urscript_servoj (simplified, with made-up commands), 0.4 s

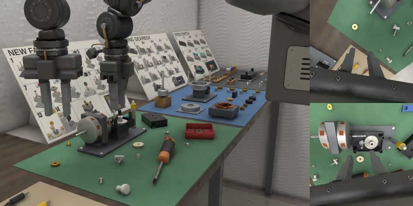R joints 107 -11 -117 74 -65 24 -14, 537 42 117, 0 0 -100, 18 -98 0, 39. L joints 112 30 -118 98 -71 17 88, 549 256 151, 0 0 -100, -92 -39 0, 30. Torso joints 748. Base. Camera 57 739 345, 45 -85 -26, -89 -46 -1
right: servoj([1.8618, -0.1908, -2.0433, 1.2983, -1.1336, 0.4105, -0.2434])
right: rq_move(165)
left: servoj([1.9520, 0.5240, -2.0584, 1.7020, -1.2407, 0.2904, 1.5422])
left: rq_move(186)
set_torso([0.748])
set_base([0.000, 0.000, 0.0000])

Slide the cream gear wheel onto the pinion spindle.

right: servoj([1.7769, -0.1857, -2.0420, 1.5180, -1.0729, 0.2240, -0.2316])
left: servoj([1.9522, 0.5253, -2.0583, 1.7037, -1.2405, 0.2896, 1.5426])
set_base([0.000, 0.000, -0.0001])
